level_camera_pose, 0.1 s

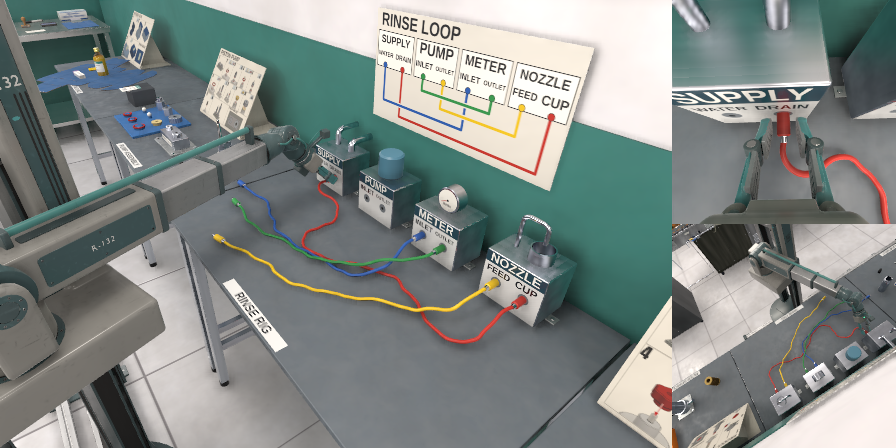R -24 659 1232, 54 74 40, 59 0 -80, 30. Base. Camera 726, 0 56 83, 100 0 0
R494665558554574540559500420030 B500500500

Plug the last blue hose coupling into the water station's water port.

R492661556554574541560500420038
